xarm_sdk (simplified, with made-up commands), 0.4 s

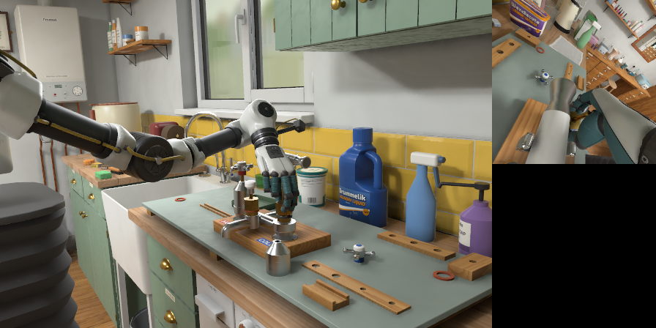R 579 -258 150, 0 0 -100, -35 -94 0, 29, tips 15 24 124, 24 68 125, 6 69 125, -10 40 64, -21 39 58. Base. Camera -68 -944 416, 61 77 -18, 78 -63 -4
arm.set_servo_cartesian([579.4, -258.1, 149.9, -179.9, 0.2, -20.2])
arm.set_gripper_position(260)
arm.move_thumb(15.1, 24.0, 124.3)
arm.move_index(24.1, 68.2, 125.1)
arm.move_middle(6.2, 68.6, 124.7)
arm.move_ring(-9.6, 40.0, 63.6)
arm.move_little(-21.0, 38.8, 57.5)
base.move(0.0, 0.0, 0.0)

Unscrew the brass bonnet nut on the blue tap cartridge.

arm.set_servo_cartesian([579.1, -259.7, 150.2, -180.1, 0.1, 11.7])
arm.set_gripper_position(122)
arm.move_thumb(17.1, 48.3, 117.0)
arm.move_index(22.1, 56.2, 122.1)
arm.move_middle(6.2, 57.6, 120.7)
arm.move_ring(-9.5, 39.9, 59.1)
arm.move_little(-20.0, 39.8, 54.5)
base.move(0.1, 0.1, 0.0)
